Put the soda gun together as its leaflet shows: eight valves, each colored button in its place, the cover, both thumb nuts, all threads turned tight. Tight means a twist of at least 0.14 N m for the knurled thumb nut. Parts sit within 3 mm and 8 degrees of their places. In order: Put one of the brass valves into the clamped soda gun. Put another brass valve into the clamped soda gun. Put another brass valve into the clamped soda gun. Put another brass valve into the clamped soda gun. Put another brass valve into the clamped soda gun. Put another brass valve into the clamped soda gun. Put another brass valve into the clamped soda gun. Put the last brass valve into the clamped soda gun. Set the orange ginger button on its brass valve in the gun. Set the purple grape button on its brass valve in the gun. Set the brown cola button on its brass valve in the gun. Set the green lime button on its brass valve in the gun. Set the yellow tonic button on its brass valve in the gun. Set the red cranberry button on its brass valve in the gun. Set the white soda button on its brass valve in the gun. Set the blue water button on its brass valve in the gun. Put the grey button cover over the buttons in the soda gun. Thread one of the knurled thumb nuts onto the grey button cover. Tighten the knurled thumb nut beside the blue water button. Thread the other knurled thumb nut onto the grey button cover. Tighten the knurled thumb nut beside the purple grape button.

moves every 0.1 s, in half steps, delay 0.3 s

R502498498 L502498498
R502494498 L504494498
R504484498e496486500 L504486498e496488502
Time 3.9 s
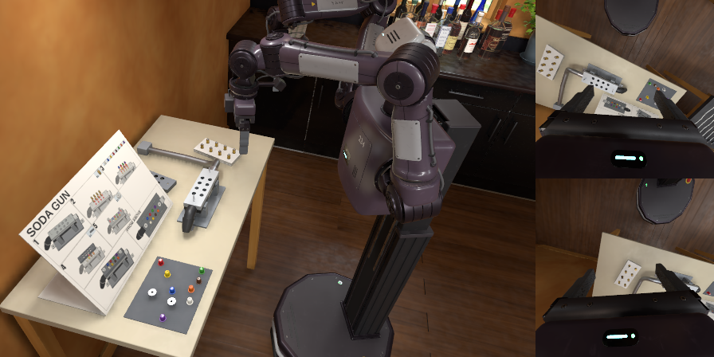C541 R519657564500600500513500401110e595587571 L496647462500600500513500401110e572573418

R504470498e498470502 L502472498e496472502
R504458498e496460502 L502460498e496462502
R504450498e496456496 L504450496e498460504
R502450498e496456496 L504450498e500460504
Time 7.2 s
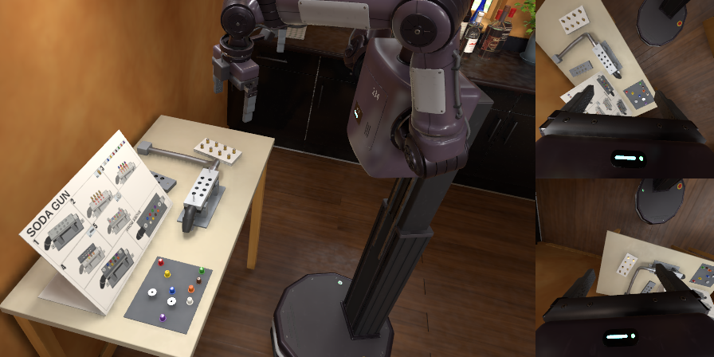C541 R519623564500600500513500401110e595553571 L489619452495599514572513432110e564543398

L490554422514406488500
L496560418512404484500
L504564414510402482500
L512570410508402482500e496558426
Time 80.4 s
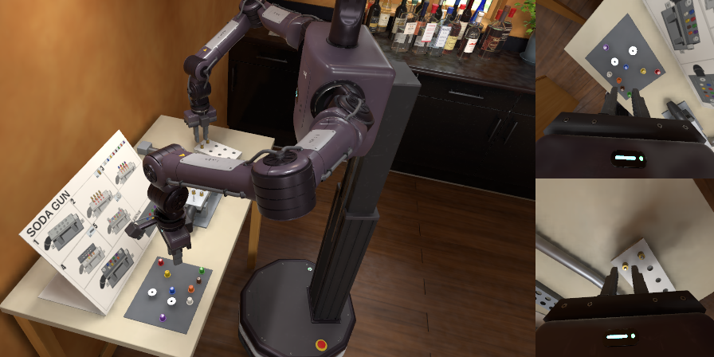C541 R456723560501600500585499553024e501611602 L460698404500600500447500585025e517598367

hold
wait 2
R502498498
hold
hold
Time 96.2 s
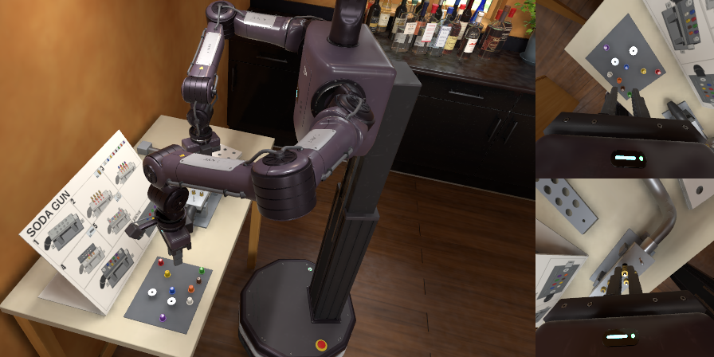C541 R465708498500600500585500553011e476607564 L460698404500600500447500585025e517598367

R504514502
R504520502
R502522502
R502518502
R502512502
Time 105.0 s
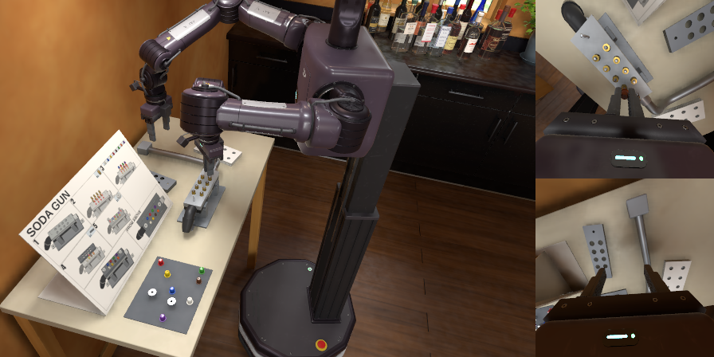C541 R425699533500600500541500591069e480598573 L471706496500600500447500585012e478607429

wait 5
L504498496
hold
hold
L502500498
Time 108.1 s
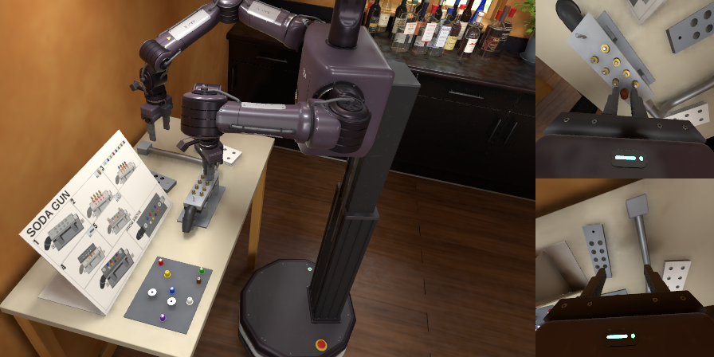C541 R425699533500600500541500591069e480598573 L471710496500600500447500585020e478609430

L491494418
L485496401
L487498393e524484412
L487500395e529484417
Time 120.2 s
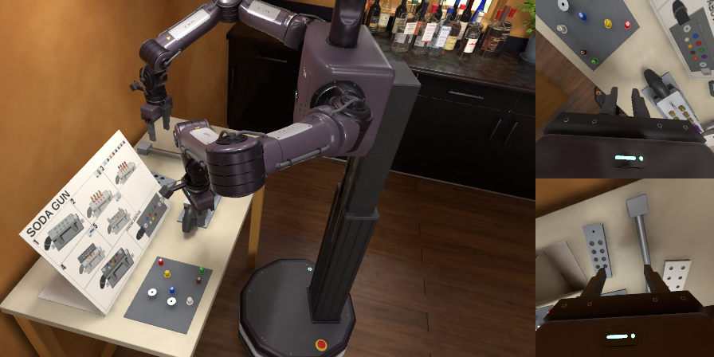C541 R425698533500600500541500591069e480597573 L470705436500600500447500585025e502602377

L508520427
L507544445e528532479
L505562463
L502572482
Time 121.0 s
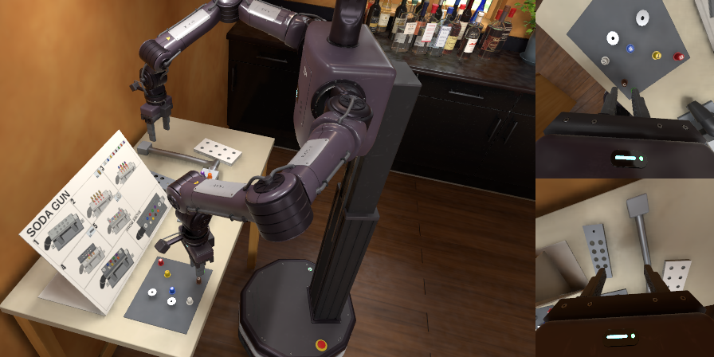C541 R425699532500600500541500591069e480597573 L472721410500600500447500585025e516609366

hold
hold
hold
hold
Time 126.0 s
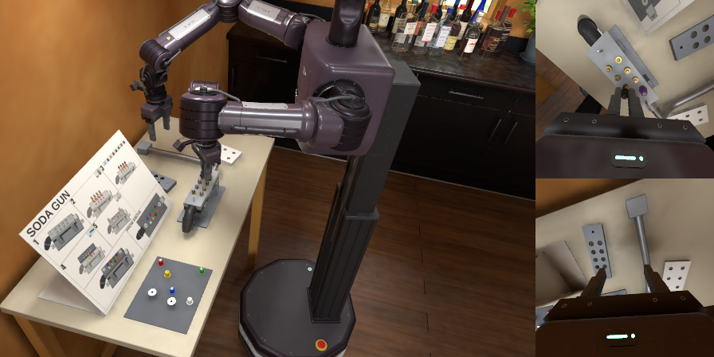C541 R425699533500600500541500591069e480597573 L470706490500600499447501585012e479606423

hold
hold
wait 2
L504500496
L503500494
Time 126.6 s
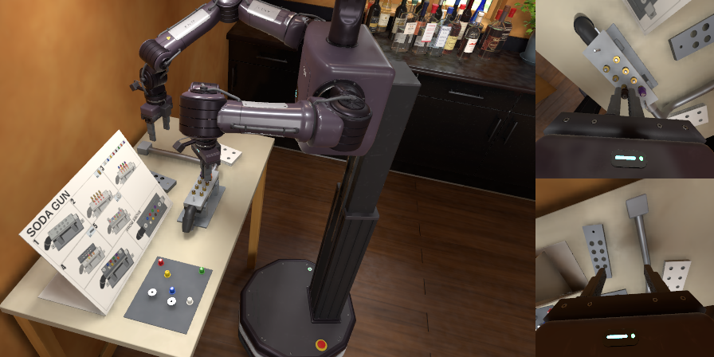C541 R425699533500600500541500591069e480597573 L469707490500600500447500585012e479605424

hold
hold
hold
L502506500
L502512500
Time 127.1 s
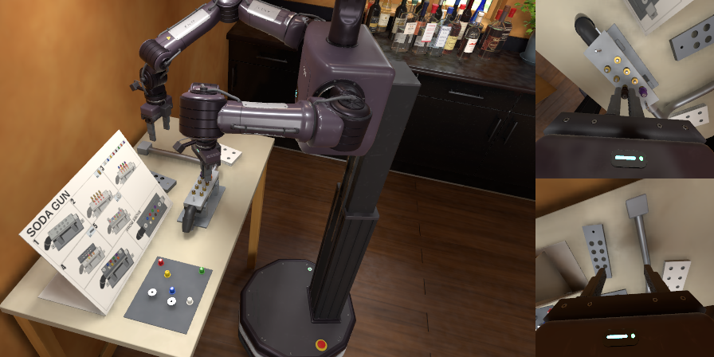C541 R425699533500600500541500591069e480597573 L469707489500600500447500585012e479606424

L504514498
L504512498
hold
L502502498
hold
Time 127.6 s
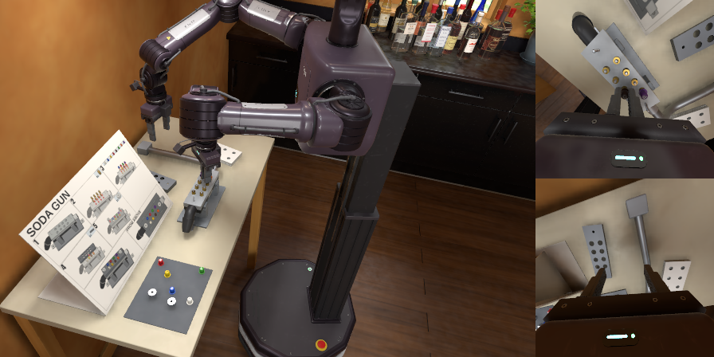C541 R425699533500600500541500591069e480597573 L470709489500600500447500585012e478607424

hold
L502498498500500500510
L502498498500500500508
hold
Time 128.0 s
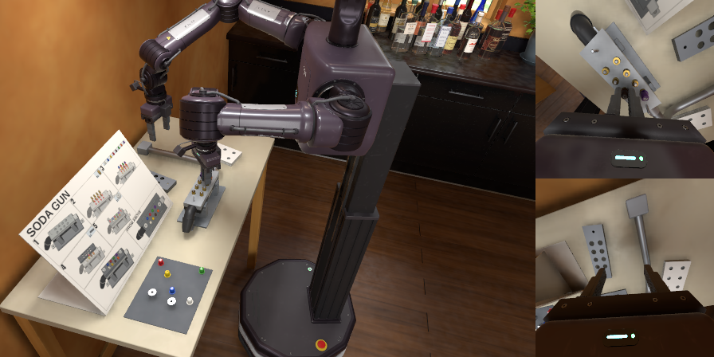C541 R425699533500600500541500591069e480597573 L469710489500600500447500585012e478608424

hold
hold
hold
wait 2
L504482496
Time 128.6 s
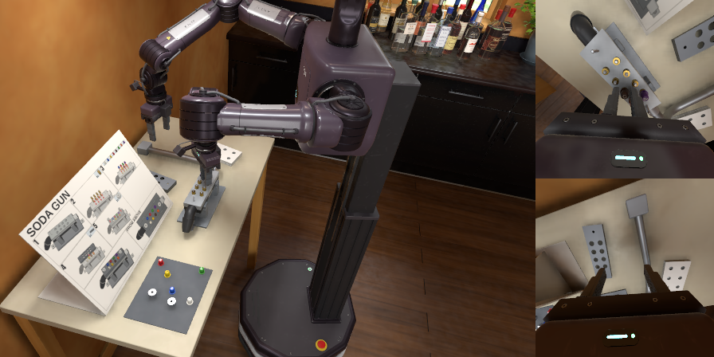C541 R425699533500600500541500591069e480597573 L469710489500600500447500585020e478608424

L503468492500500500505
L503472470
L505486443
L506494413
L509498395e526486409
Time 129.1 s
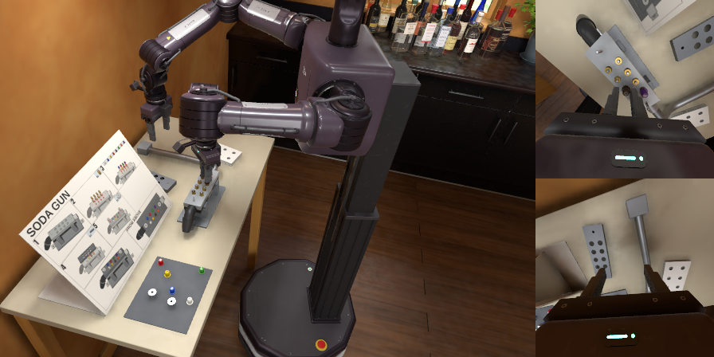C541 R425699533500600500541500591069e480597573 L470706488500600500447500585020e479606423

L508500391e534484407
L508498391e542488408
L509500393500500500500e549492413
L509500393
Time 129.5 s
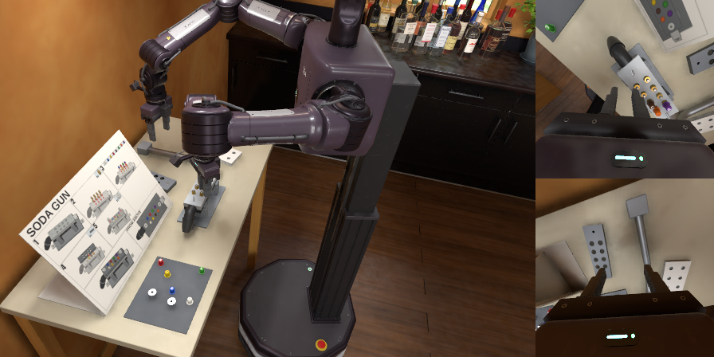C541 R425699533500600500541500591069e480597573 L471705468500600500447500585025e483603407

L509498393
L507500393
L507506403
L507514415e558522449
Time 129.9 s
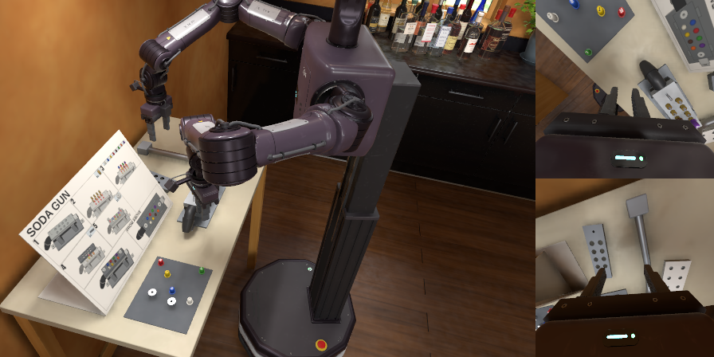C541 R425699533500600500541500591069e480597573 L472705445500600500447500585025e494600386

L504538433
L504562451e515538487
L504574476e498544498
L503576492e487542509
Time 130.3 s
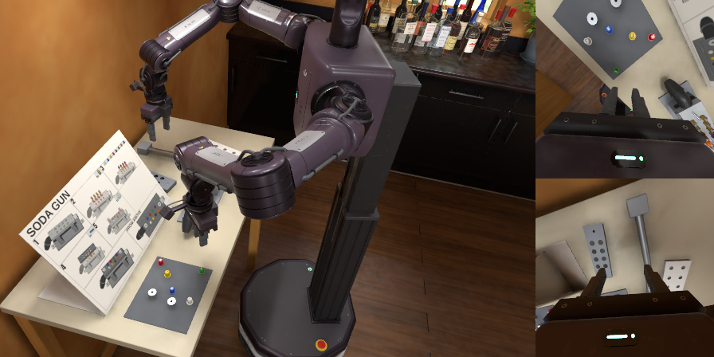C541 R425698532500600500541500591069e480597573 L473708424500600500447500585025e509603371

L502558500
L502534502
L502514502
L502502502
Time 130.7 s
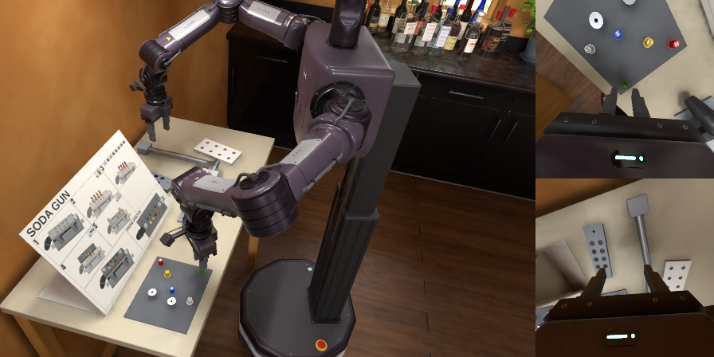C541 R425699532500600500541500591069e480598573 L473724419501600500447500585025e511611370

hold
hold
hold
hold
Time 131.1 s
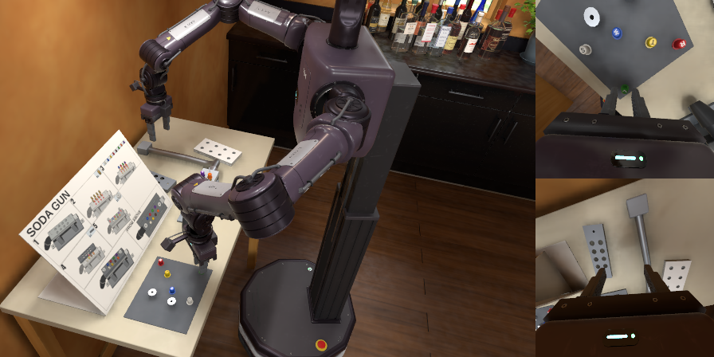C541 R425698532500600500541500591069e480598573 L473727419500600500447500585025e510614371

hold
L502498502
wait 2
L502510502
L502522502
L502522502
L500516502
L502508502
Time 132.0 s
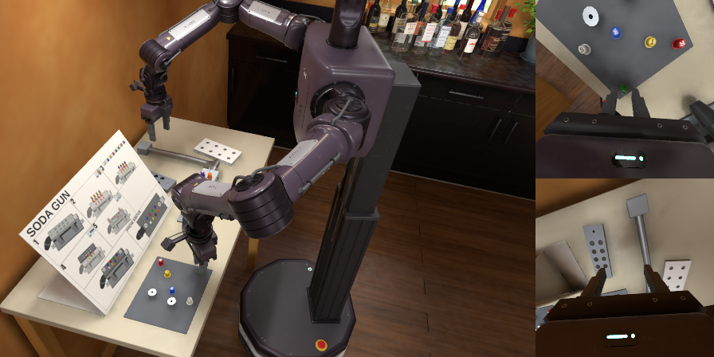C541 R425698532500600500541500591069e480598573 L473729419500600500447500585025e509615371

hold
hold
L502498500500500500475
hold
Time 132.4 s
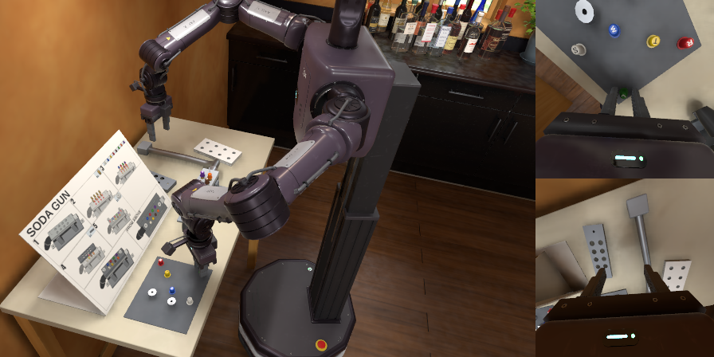C541 R425699532500600500541500591069e480598573 L473732419500600500447500585025e508616372

hold
hold
hold
hold
hold
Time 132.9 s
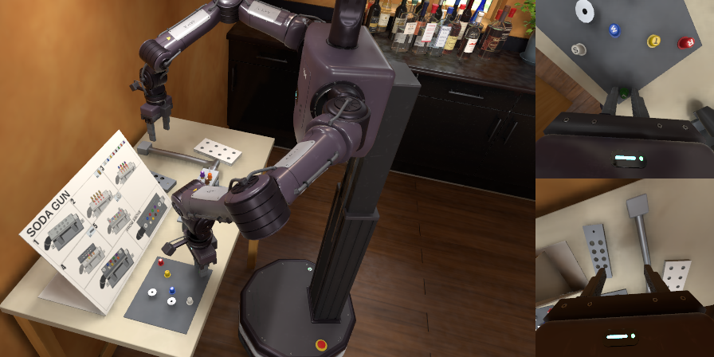C541 R425698532500600500541500591069e480598573 L473732419500600500447500585016e508616372

hold
L502476502
L502450502
L503422506
L501404512
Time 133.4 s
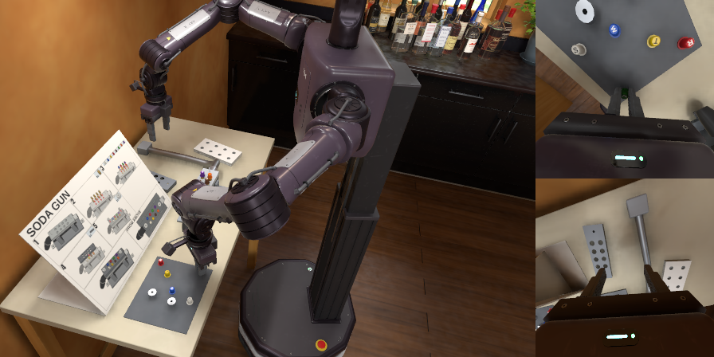C541 R425699532500600500541500591069e480598573 L473730419500600500447500585012e509615371

L498406524e500460500
L497418538e481462514
L493446559
L493474575
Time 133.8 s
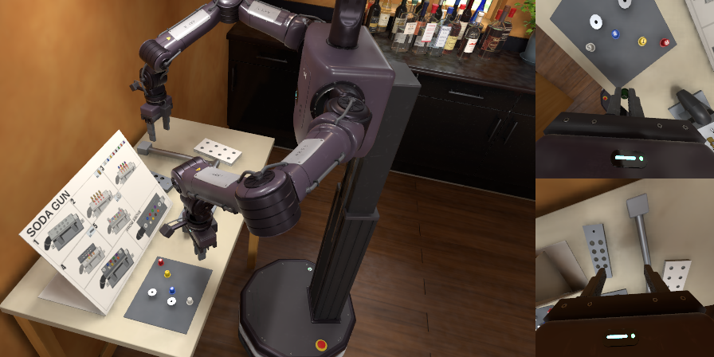C541 R425698532500600500541500591069e480597573 L473711422500600500447500585012e512608369

L490490591
L487496604
L487498608e429500583
L489498607
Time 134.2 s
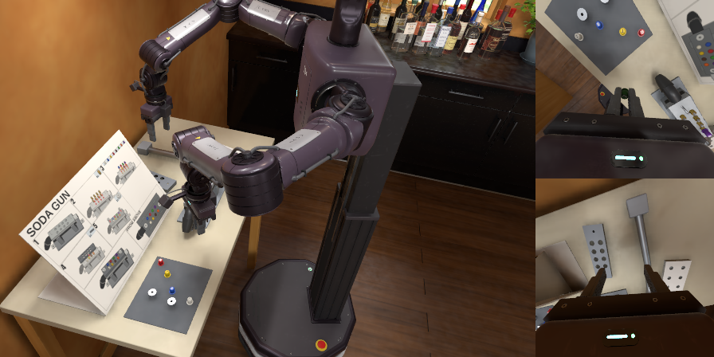C541 R425699532500600500541500591069e480597573 L471704435500600500447500585012e505605374

L489498607
L489498605
L487498604
L487500604e467494601
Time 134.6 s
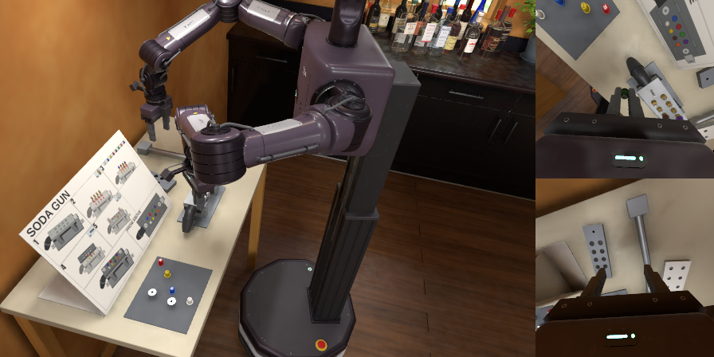C541 R425698533500600500541500591069e480597573 L467704462501600499447501585012e487606397

L490500591e478484596
L493502575e487494577
L496508547
L498512522502500502500
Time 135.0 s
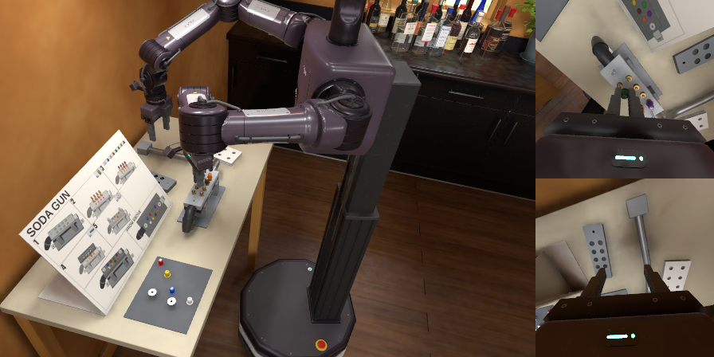C541 R425698533500600500541500591069e480597573 L464704482501600500447501585012e480606414

L502512504
L502502498
hold
hold
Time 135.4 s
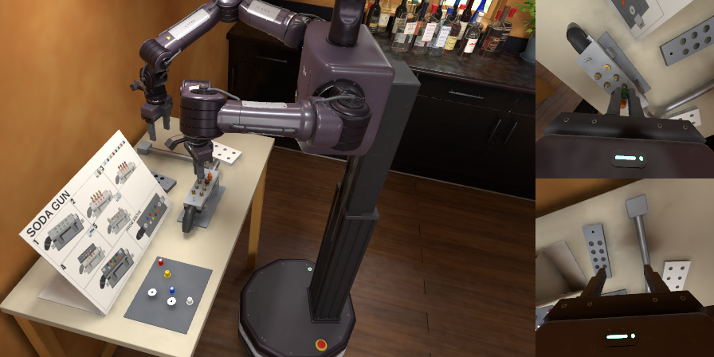C541 R425699533500600500541500591069e480597573 L463706491500600500447500585012e478607425

hold
hold
L502500498
L502500496
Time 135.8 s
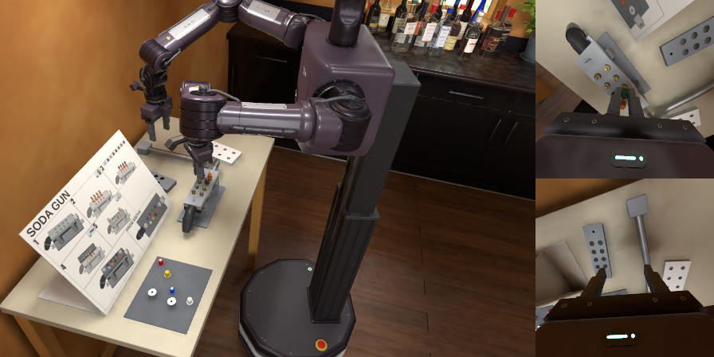C541 R425699533500600500541500591069e480597573 L463706491500600500447500585012e478607425

hold
L504498496
hold
hold
L502506498
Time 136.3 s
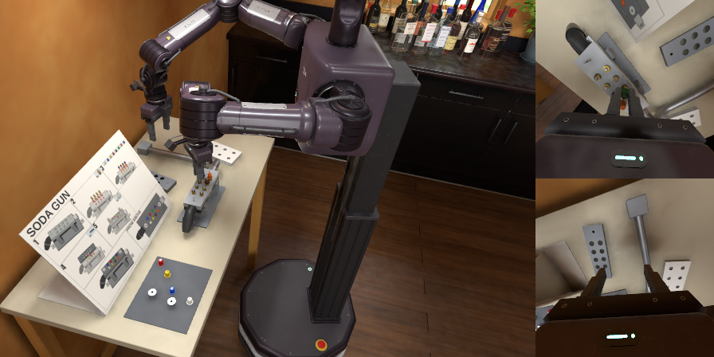C541 R425699533500600500541500591069e480597573 L463707491500600500447500585012e478607425

L502514498
L502516498
L502514498
hold
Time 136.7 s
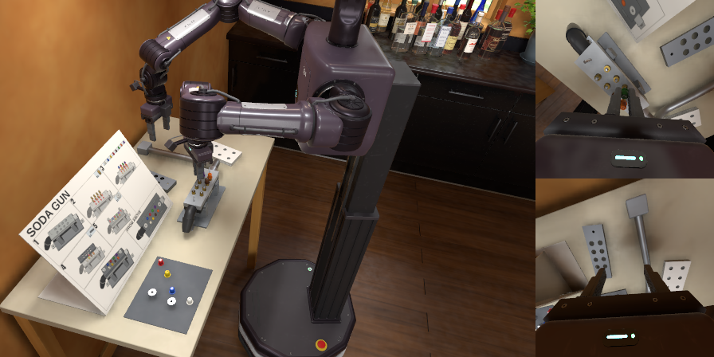C541 R425699533500600500541500591069e480597573 L463707491500600500447500585012e478607425

hold
hold
L502498500500500500510
L502500498500500500508
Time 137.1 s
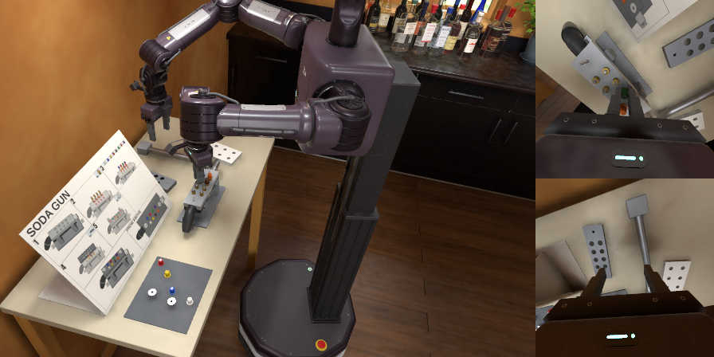C541 R425699533500600500541500591069e480597573 L463710491500600500447500585012e478609426

hold
hold
hold
hold
hold
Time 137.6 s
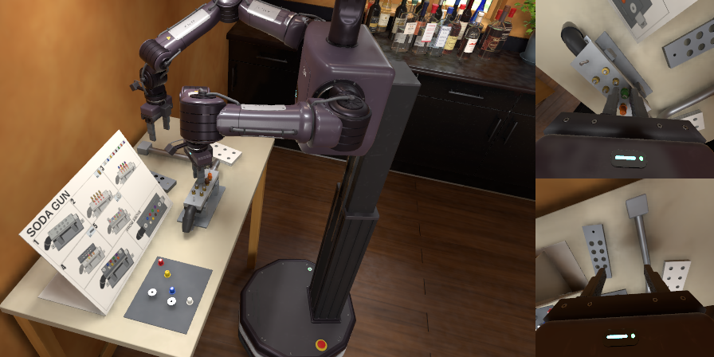C541 R425699533500600500541500591069e480597573 L463710491500600500447500585022e478609426

hold
L502482498
L501468494500500500505
L500472472
L495484448
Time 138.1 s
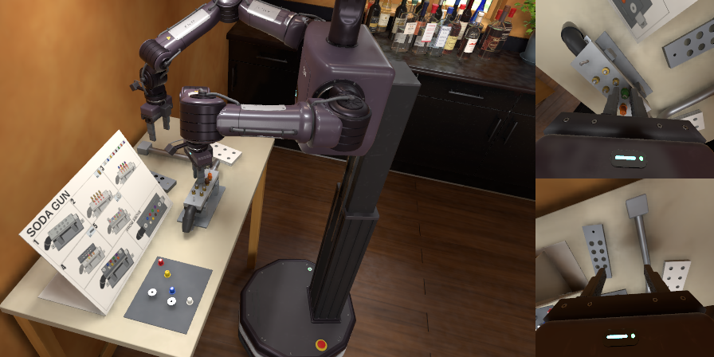C541 R425699533500600500541500591069e480597573 L463709491500600500447500585020e478608425

L489492423
L485498403e518486426
L483500395
L485500395
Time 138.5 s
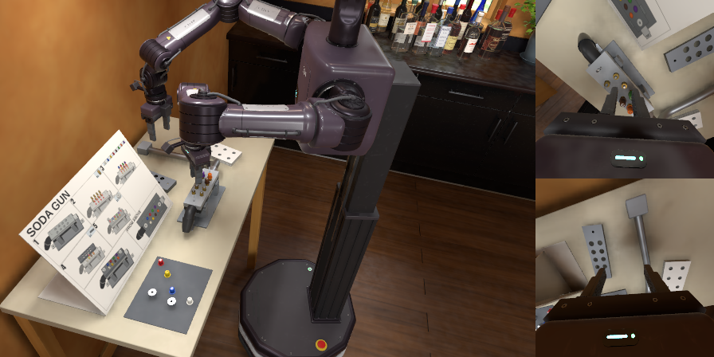C541 R425699533500600500541500591069e480597573 L461705481500600500447500585025e480605415

L485500397
L485498399
L485498397e537488439
L485498397
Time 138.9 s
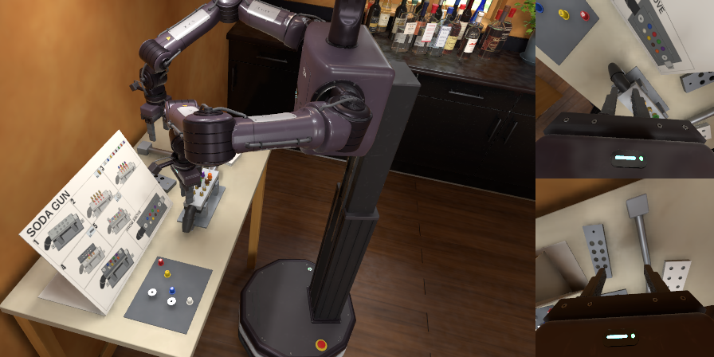C541 R425699533500600500541500591069e480597573 L457705457500600500447500585025e487603398

L483498397
L485502401
L486508411
L489518425
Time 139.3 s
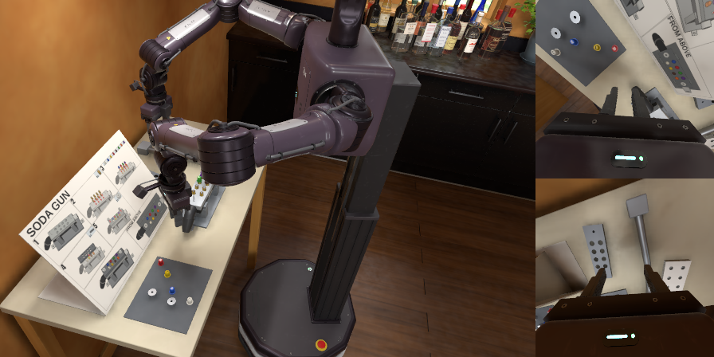C541 R425699533500600500541500591069e480597573 L453705434500600500448500585025e496601384

L491540445e503516494
L495562462e491526507
L498574480e483532514
L501572492
